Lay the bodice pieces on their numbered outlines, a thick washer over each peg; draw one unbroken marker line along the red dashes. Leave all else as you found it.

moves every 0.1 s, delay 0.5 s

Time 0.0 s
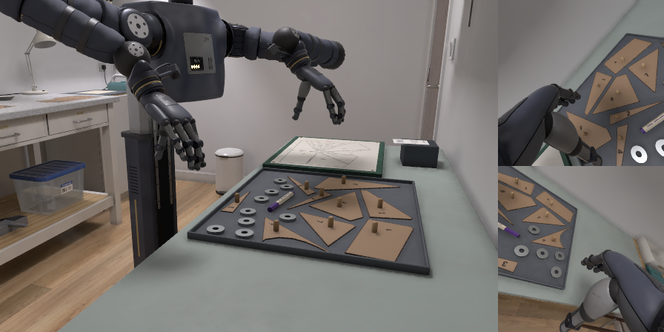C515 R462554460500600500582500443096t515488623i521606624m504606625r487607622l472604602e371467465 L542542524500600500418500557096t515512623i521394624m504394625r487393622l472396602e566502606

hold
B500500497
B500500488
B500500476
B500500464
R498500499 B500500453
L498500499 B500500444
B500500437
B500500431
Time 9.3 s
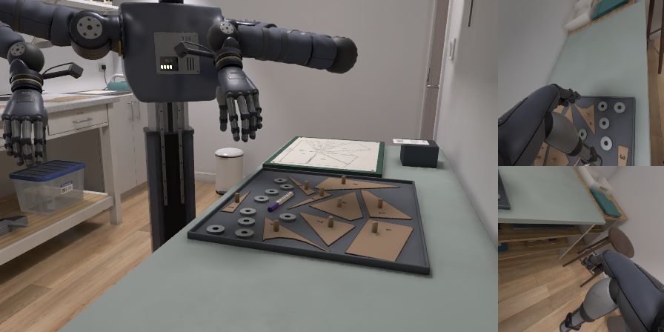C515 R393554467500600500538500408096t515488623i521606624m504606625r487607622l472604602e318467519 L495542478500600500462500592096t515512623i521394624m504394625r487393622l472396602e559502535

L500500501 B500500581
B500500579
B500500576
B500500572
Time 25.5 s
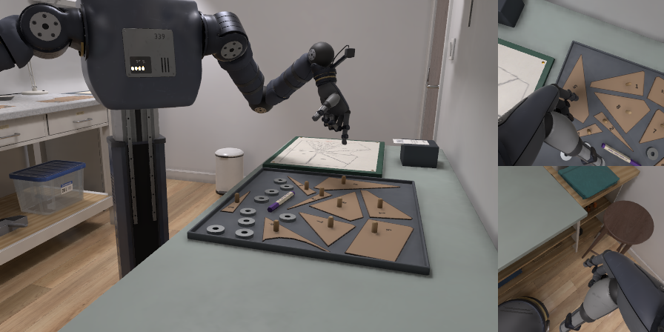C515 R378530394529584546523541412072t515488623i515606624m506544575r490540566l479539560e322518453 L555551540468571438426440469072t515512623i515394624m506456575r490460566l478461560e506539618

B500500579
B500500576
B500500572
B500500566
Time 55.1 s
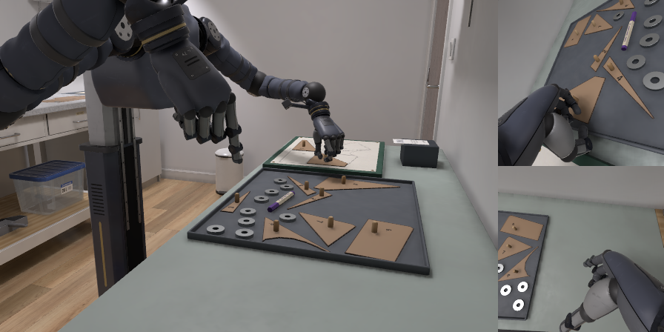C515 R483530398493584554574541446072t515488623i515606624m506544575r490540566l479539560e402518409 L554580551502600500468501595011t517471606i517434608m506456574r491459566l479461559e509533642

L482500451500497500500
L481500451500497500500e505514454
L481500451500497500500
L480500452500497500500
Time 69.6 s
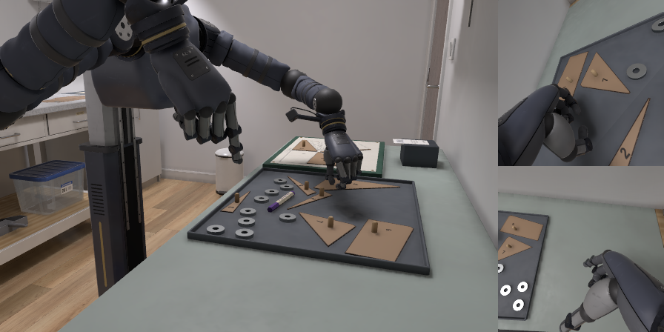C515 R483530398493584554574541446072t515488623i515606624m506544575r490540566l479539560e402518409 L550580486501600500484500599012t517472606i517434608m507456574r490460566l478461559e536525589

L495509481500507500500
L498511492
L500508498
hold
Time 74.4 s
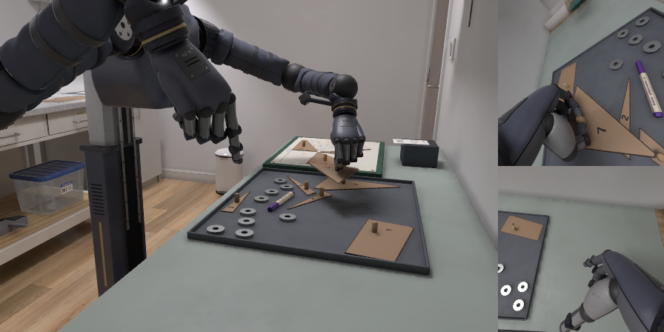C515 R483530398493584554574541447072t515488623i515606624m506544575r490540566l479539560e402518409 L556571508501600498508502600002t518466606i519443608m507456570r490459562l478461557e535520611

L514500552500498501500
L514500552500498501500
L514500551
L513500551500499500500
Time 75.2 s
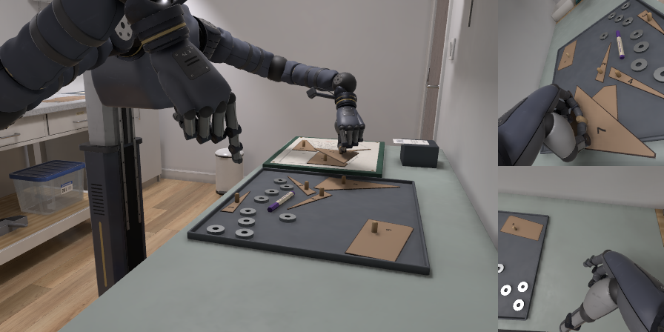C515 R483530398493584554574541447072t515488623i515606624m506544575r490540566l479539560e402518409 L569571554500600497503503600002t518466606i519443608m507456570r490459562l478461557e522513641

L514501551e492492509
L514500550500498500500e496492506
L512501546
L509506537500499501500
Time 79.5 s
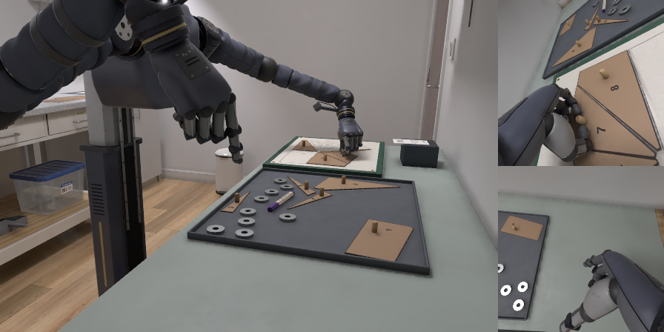C515 R483530398493584554574541447072t515488623i515606624m506544575r490540566l479539560e402518409 L584587608501600493498507600011t518472606i518434608m507456574r490460566l479461559e514514648

L491499458501508500500e509501492
L490500453501509500500e510504489
L489500451501509500500e512506486
L489500450501509500500
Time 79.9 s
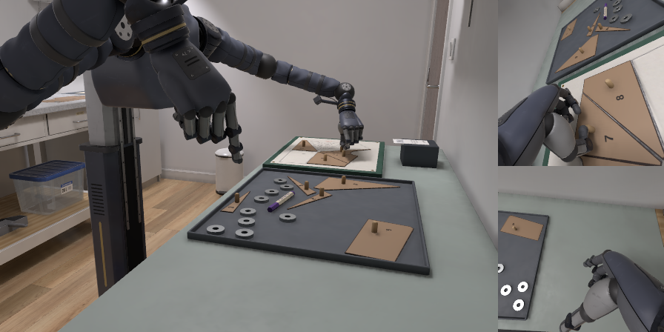C515 R483530398493584554574541447072t515488623i515606624m506544575r490540566l479539560e402518409 L583580603501600494501506600012t518472606i518434608m507456574r490460566l479461559e514512649

L489499450501510500500
L489500450501510500500
L489500451501509499500
L489500451501509499500e517505474
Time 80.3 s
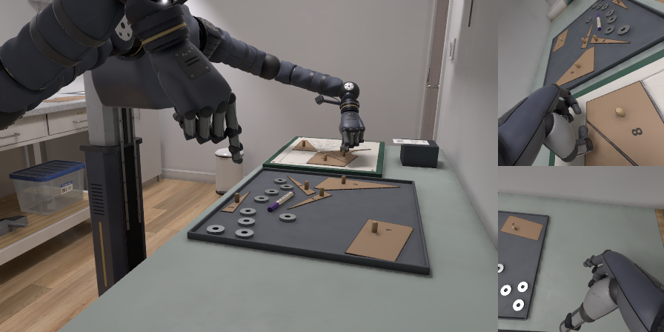C515 R483530398493584554574541446072t515488623i515606624m506544575r490540566l479539560e402518409 L578580584500600496514504599012t518472606i518434608m507456574r490460566l479461559e518513645

L489499451501510500500
L490500453501509500500
L491504461501507500500
L494507471501506500500
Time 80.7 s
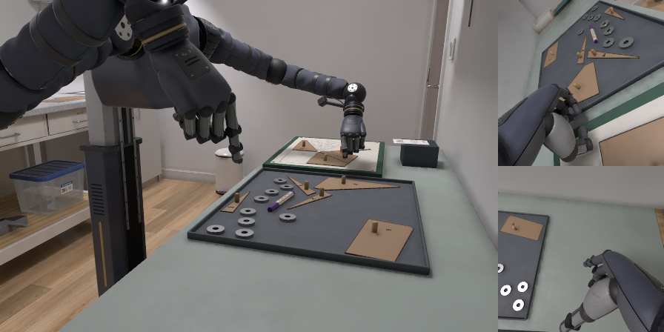C515 R483530398493584554574541446072t515488623i515606624m506544575r490540566l479539560e402518409 L573580562500600497528502596012t518472606i518434608m507456574r490460566l479461559e525517635

L496509483
L498510493500501499500
hold
L500502500
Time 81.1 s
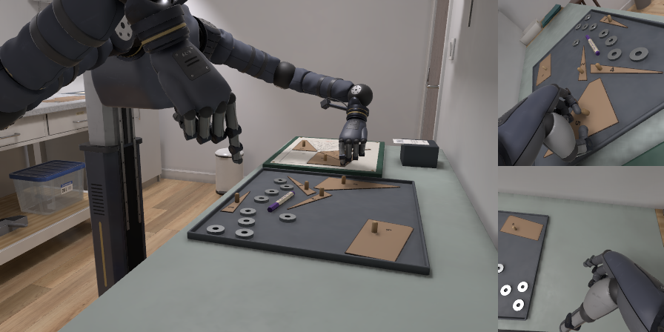C515 R483530398493584554574541447072t515488623i515606624m506544575r490540566l479539560e402518409 L569581542500600499541501591012t518472606i518434608m507456574r490460566l479461559e531520622

L500500500
hold
L500501500
L500506500
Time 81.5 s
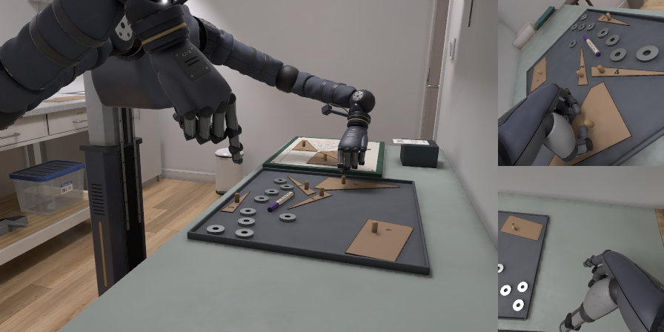C515 R483530398493584554574541447072t515488623i515606624m506544575r490540566l479539560e402518409 L567584537500600500544500590012t518472606i518434608m507456574r490460566l479461559e532522617

L500511500
L500514500
L500514500
L499508500
L500502501
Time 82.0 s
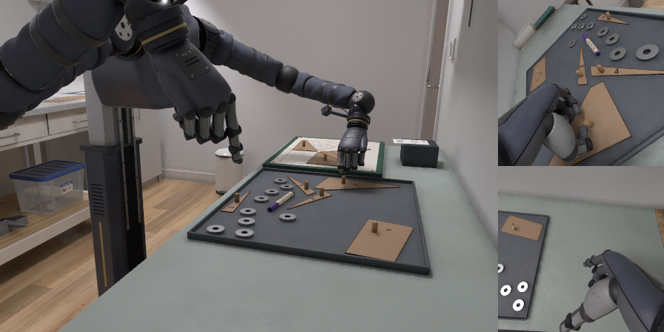C515 R483530398493584554574541447072t515488623i515606624m506544575r490540566l479539560e402518409 L567585537501600500544500590012t518472606i518434608m507456574r490460566l479461559e532523617

hold
Lt500496500i500505499
Lt499495500
Lt500496500i501505500
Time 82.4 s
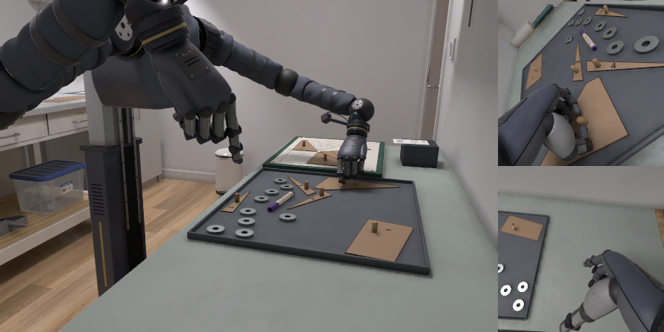C515 R483530398493584554574541447072t515488623i515606624m506544575r490540566l479539560e402518409 L567591537500600500544500590012t518472606i518434608m507456574r490460566l479461559e531525616

Li501505500
Lt500498500i500505500
Lt500498500i500505500
Lt500501500i500501500
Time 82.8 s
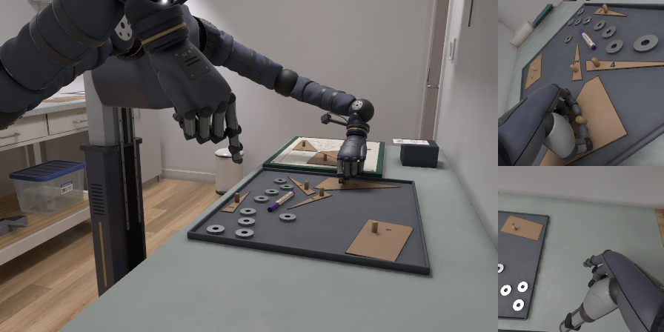C515 R483530398493584554574541447072t515488623i515606624m506544575r490540566l479539560e402518409 L567591537501600500544500590007t518469606i518438608m507456574r490460566l479461559e531525616

Lt500499498i500502498m500500498r500500498l500500499
Lm500500497r500500497l500500498
Lt500497499i500503499m500500497r500500497l500500497
Lm500500497r500500497
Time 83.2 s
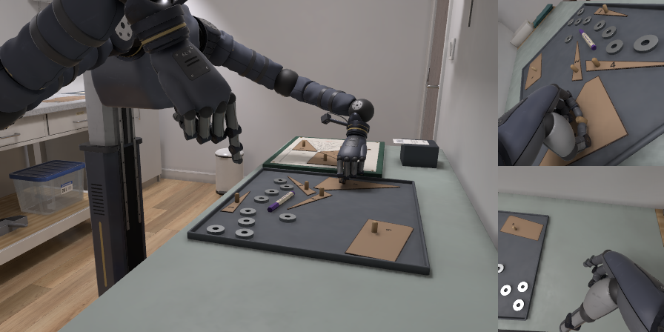C515 R483530398493584554574541447072t515488623i515606624m506544575r490540566l479539560e402518409 L567591537501600500543500590002t517467607i518443609m507456574r490460566l479461559e531525616

Lm500500497l500499498
Lm500500497r500499498
L500499500l500499499
L500494500
L500486500e503491503
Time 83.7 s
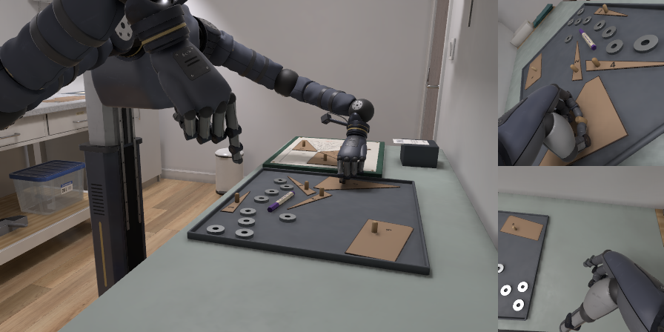C515 R483530398493584554574541447072t515488623i515606624m506544575r490540566l479539560e402518409 L568591537501600500543500590002t517467606i518443608m507456571r490460563l479461557e531525616

L500474500e504486506
L499464500e504484508
L499460500
L500462501
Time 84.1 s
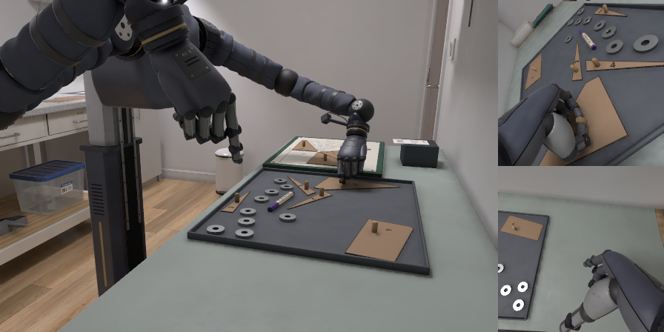C515 R483530398493584554574541447072t515488623i515606624m506544575r490540566l479539560e402518409 L567590537500600500543500590002t517466606i518443608m507456568r490459561l478460555e531525616

L501473504500497501500
L502484507500493501500
L503493511500489500500
L504498516500485500500
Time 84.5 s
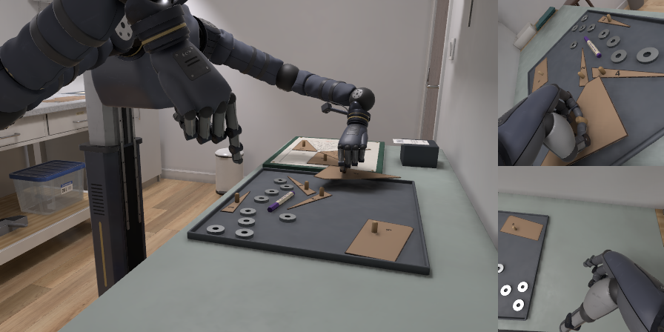C515 R483530398493584554574541447072t515488623i515606624m506544575r490540566l479539560e402518409 L567578537501600500543500590001t517466606i518443608m507456568r490459561l478459555e533518619

L504500518499483501500
L505500519499482500500
L506500519500482500500
L505500519500482500500
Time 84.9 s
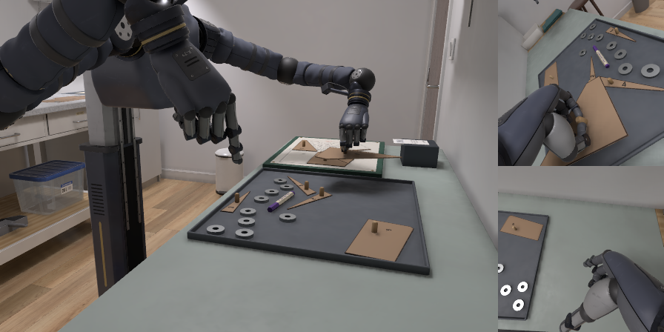C515 R483530398493584554574541447072t515488623i515606624m506544575r490540566l479539560e402518409 L568567540500600500534500594001t517466606i518443608m507456568r490459561l478459555e532515624

L505500518500482500500e488491520
L505500519500481500500e489488519
L505500519500481500500e488490518
L505500519500482500500e488493516
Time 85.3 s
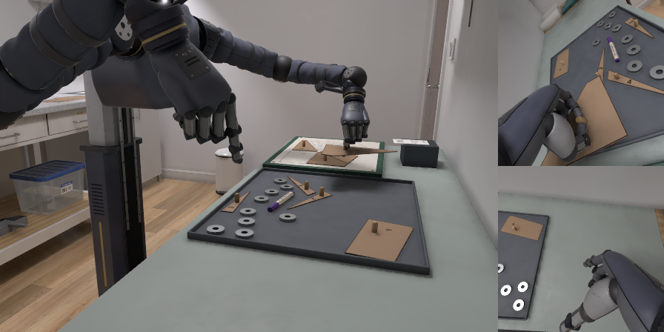C515 R483530398493584554574541447072t515488623i515606624m506544575r490540566l479539560e402518409 L570567547500600499512501599001t517466606i518443608m507456568r490459561l478459555e527513634

L504500519500482500500
L504500519500482500500
L505500519500482500500
L505500519501482500500
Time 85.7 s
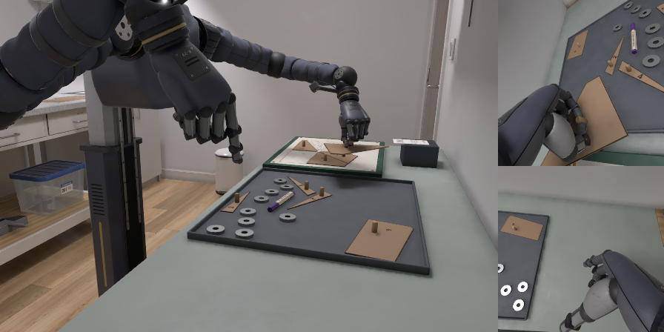C515 R483530398493584554574541447072t515488623i515606624m506544575r490540566l479539560e402519409 L573567557500600499480501598001t517466606i518443608m507456568r490459561l478459555e522509642

L505500518501482500500
L505500519500481500500
L505500519500481500500
L505499519500482500500i501503498r500499499l501500499
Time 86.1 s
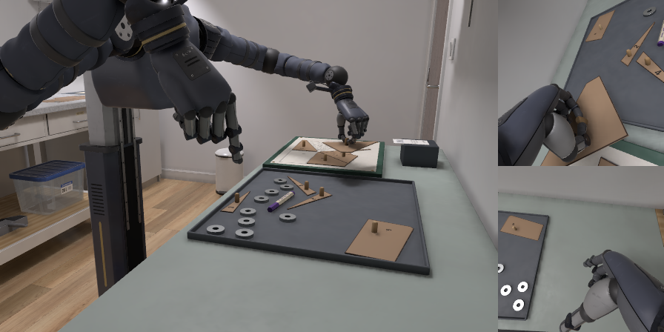C515 R483530398493584554574541447072t515488623i515606624m506544575r490540566l479539560e402519409 L575567564500600499457501590001t517466606i518443608m507456568r490459561l478459555e517506648

L505500519500482500500
L505500518500481500500
L505500518500481500500
L505500519501482500500
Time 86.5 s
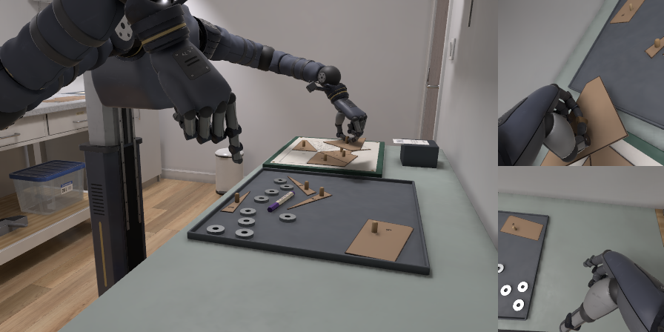C515 R483530398493584554574541447072t515488623i515606624m506544575r490540566l479539560e402519409 L577568572500600500433500574001t517466606i518443608m507456568r490459561l478459555e512504653

L505500519501482500500
L505499519500481500500
L505500519500481500500
L505500519500482500500
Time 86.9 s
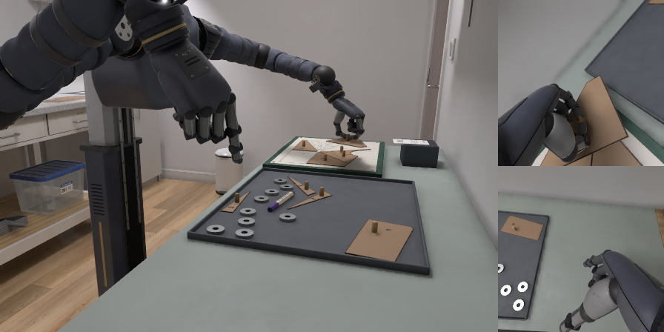C515 R483530398493584554574541447072t515488623i515606624m506544575r490540566l479539560e402519409 L579567580500600499415500553001t517466606i519443608m507456568r490458560l479459554e509502655

L505500518500482500500
L505500518501482500500
L505500519501482500500
L505500519500481500500
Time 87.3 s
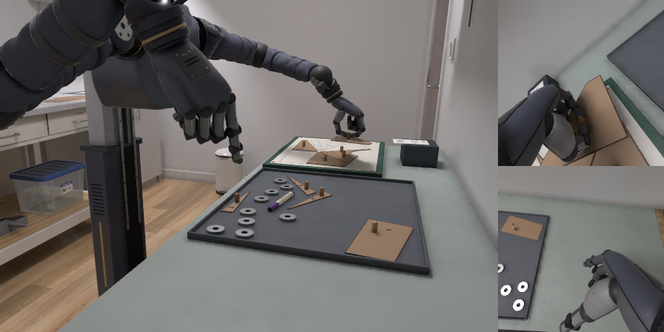C515 R483530398493584554574541447072t515488623i515606624m506544575r490540566l479539560e402519409 L582567589500600500404500527001t517466606i519443608m507456568r490458560l479459554e508502657

L505500519500481500500
L504500518500482500500
L505500518500482500500
L505500518501482500500
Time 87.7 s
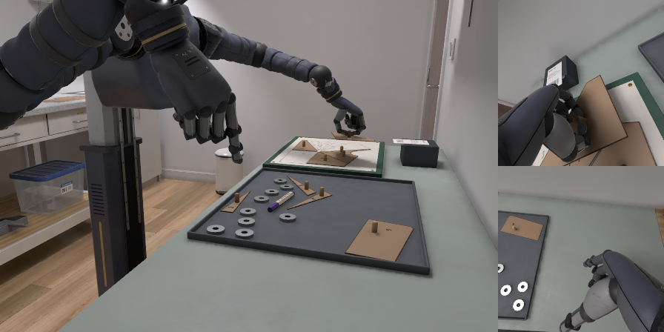C515 R483530398493584554574541447072t515488623i515606624m506544575r490540566l479539560e402519409 L584568597500600500400500500001t517466606i519443608m507456568r490458560l479459554e507502657

L505500519501482500500
L505500519500482500500e506498496
L505500519500481500500e505501496
L505499519500481500500e506503495
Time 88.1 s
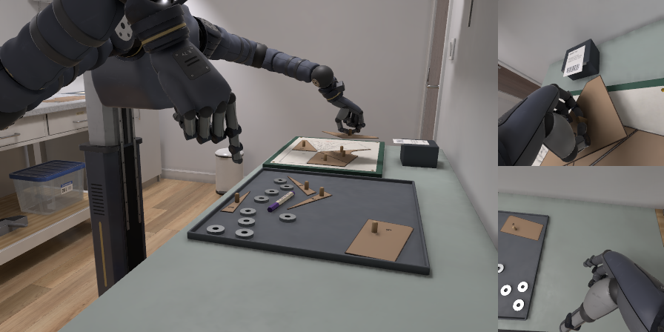C515 R483530398493584554574541447072t515488623i515606624m506544575r490540566l479539560e402519409 L586568605500600499404500471001t517466606i519443608m507456568r490458560l479459554e508503656

L504500518500482500500
L505499518501482500500
L505500518501482500500
L505500519500482500500
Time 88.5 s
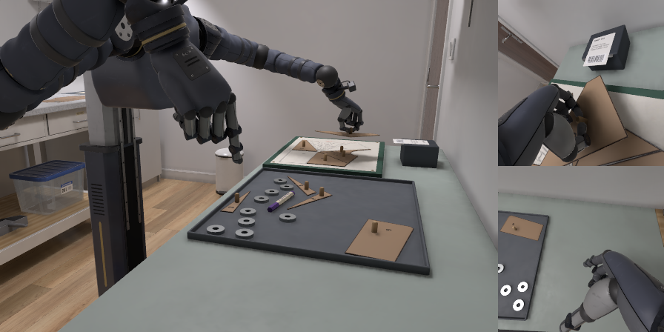C515 R483530398493584554574541447072t515488623i515606624m506544575r490540566l479539560e402518409 L589568613500600500416500446001t517466606i519443608m507456568r490458560l479459554e510503655

L505499519500482500500
L505499519500481500500
L505500518500481500500
L505500519500482500500
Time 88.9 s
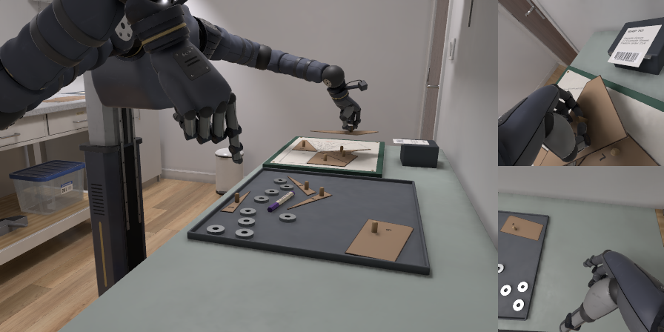C515 R483530398493584554574541447072t515488623i515606624m506544575r490540566l479539560e402519409 L591568622500600500434500425001t517466606i519443608m507456568r490458560l479459554e512505653

L505500518500482500500
L505500519501482500500
L505500518501482501500
L505500519500481500500
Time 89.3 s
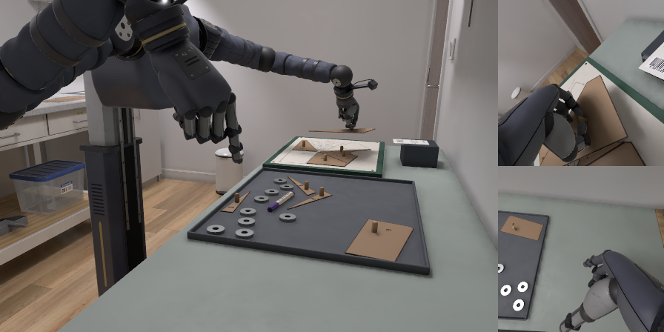C515 R483530398493584554574541446072t515488623i515606624m506544575r490540566l479539560e402519409 L593567630500600500458500409001t517466606i519443608m507456568r490458560l479459554e515506650

L505500519500481500500
L505500517500483500500
L503499510501490500500
L500499504501497500500
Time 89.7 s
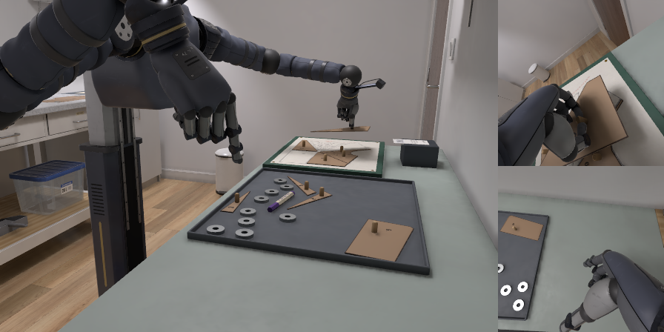C515 R483530398493584554574541446072t515488623i515606624m506544575r490540566l479539560e402519409 L596568638500600500485500401001t517466606i519443608m507456568r490458560l479459554e519509645

hold
L500500500
hold
L501500501500499500500
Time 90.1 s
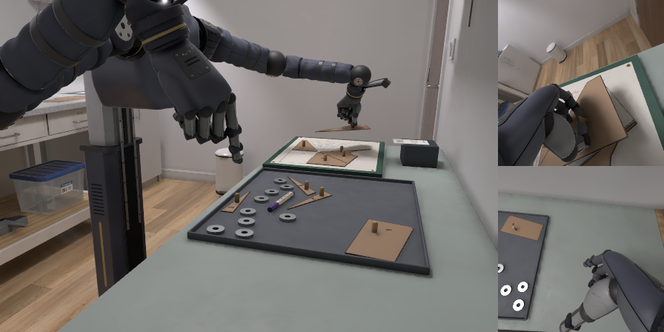C515 R483530398493584554574541446072t515488623i515606624m506544575r490540566l479539560e402519409 L598568646500600499511499401001t517466606i519443608m507456568r490458560l479459554e523510641

L502501506500494500500
L503503510500490500500
L502512509500491500500
L501521505500494500500
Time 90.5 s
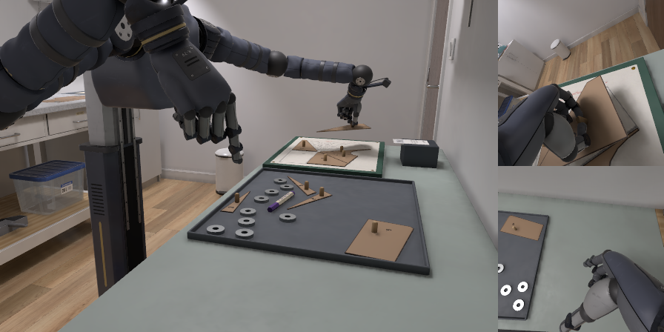C515 R483530398493584554574541447072t515488623i515606624m506544575r490540566l479539560e402519409 L598568646500600500512500401001t517466606i519443608m507456568r490458560l479459554e523510641

L500530503e505508490
L500533501
L500525500
L500516500
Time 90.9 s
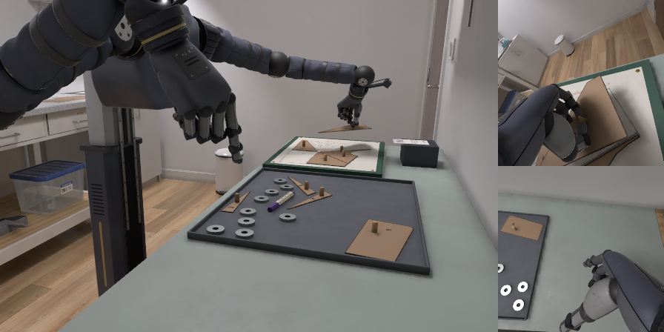C515 R483530398493584554574541446072t515488623i515606624m506544575r490540566l479539560e402519409 L599569649500600500522500402001t517466606i519443608m507456568r490458560l479459554e525511637

L500507500
hold
hold
hold
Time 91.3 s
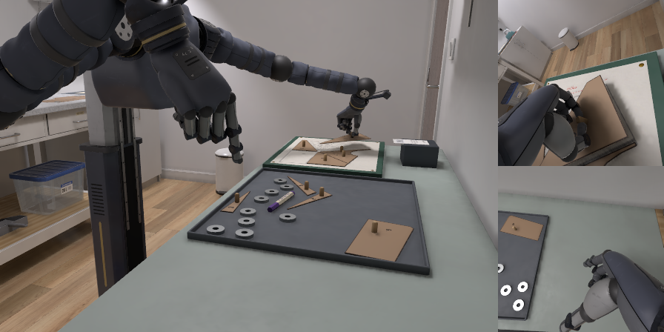C515 R483530398493584554574541446072t515488623i515606624m506544575r490540566l479539560e402519409 L599582650500600500525500403001t517466606i519443608m507456568r490458560l479459554e527515632

hold
L500504500500498503500
L499507499501497505500
L499506497501498504500
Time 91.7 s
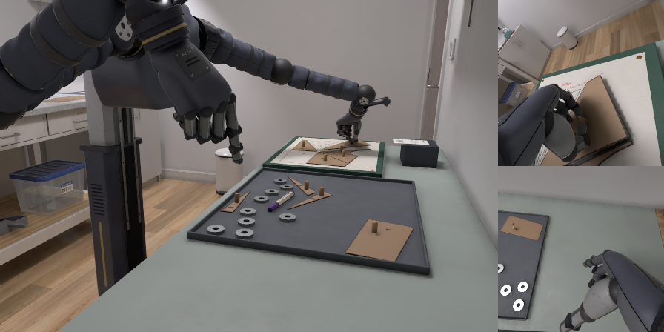C515 R483530398493584554574541447072t515488623i515606624m506544575r490540566l479539560e402519409 L599585650500600500525500403001t517466606i519443608m507456568r490458560l479459554e527516632

L500504499t501499499
L500502500
hold
hold
hold
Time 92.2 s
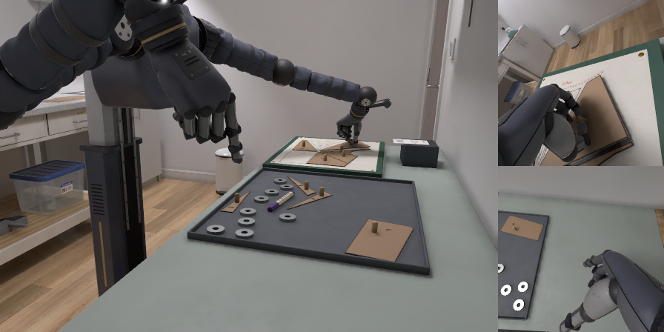C515 R483530398493584554574541446072t515488623i515606624m506544575r490540566l479539560e402519409 L599587650495600501528502404001t517466606i519443608m507456568r490458560l479459554e530517626

L500497500
L499494500
L499495501500501500500
L499498501500502500500
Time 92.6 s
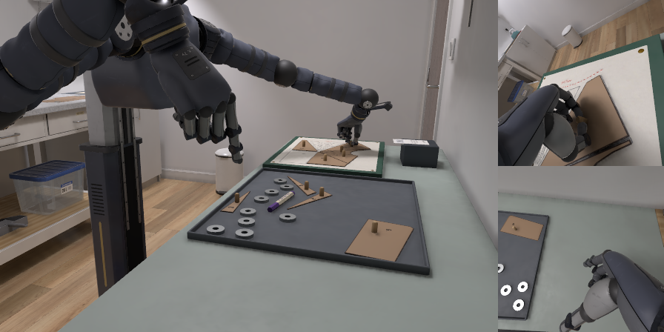C515 R483530398493584554574541446072t515488623i515606624m506544575r490540566l479539560e402519409 L599587650495600501528502404001t518466606i519443608m507456568r490458560l479459554e530518626

L500502501500502500500
L500504500
L500504499
L500503499
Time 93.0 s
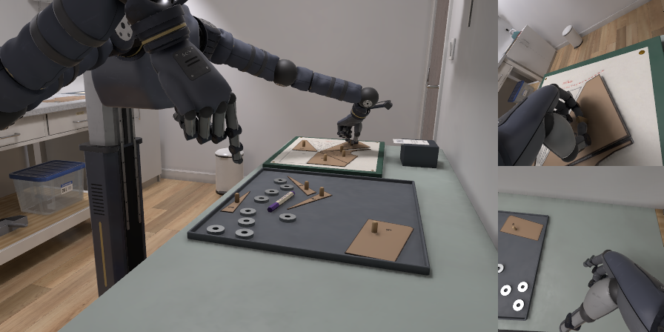C515 R483530398493584554574541447072t515488623i515606624m506544575r490540566l479539560e402518409 L598586650495600501527502404001t518466606i519443608m507456568r490458560l479459554e530517627

L500501500
hold
hold
L500496500
